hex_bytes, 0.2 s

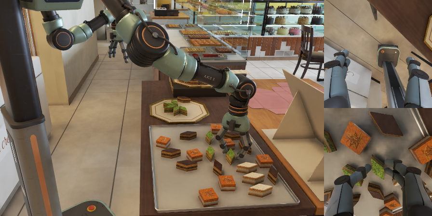R 243 513 787, -1 100 0, 83 1 -56, 30, tips 0 -24 145, 12 23 146, -12 23 146. L -227 344 1428, 0 100 0, 63 0 -78, 126, tips 0 75 145, 12 -74 147, -12 -74 147. Base. Camera 546, 0 41 91, 100 -1 0

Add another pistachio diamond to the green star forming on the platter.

80080380D800800800D4180082E7F08007D47F68007DB7F6800800800800800800000800800800800800800800800800800800800
